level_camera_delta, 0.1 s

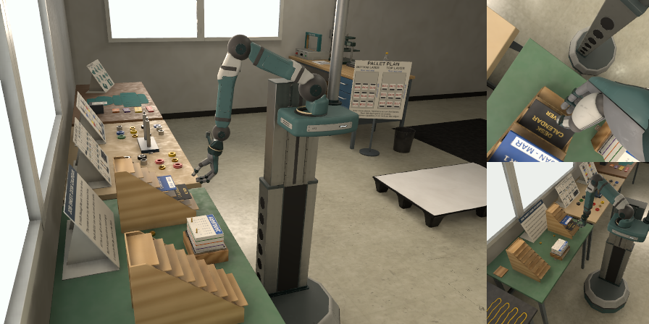R -189 753 1635, -81 57 -15, 55 82 16, 15, tips 15 32 124, 21 62 125, 4 62 125. Base. Camera 1750, 1 38 92, 100 -2 0

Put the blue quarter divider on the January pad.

R459497479500497495501t500501500i500500500 B500500500
